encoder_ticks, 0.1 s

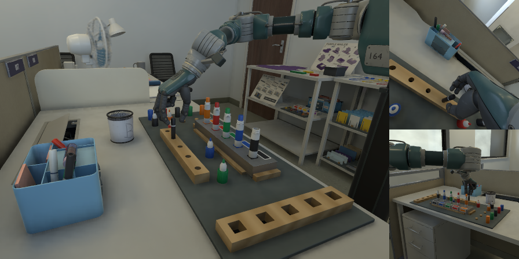R joints 86 50 -98 93 -124 54 -123, 644 -196 92, 0 0 -100, 100 0 0, 29, tips 15 25 124, 24 69 125, 6 69 125, -10 40 66, -21 39 59. Torso joints 622. Base. Camera 840 393 304, -38 -85 -36, -92 40 3
3023,2612,932,3102,633,2664,643,29,15,25,124,24,69,125,6,69,125,-10,40,66,-21,39,59,622,0,0,2048

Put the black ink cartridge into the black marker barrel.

3023,2612,932,3102,633,2664,643,23,16,32,124,22,66,125,4,66,125,-10,40,65,-21,39,59,622,0,0,2048
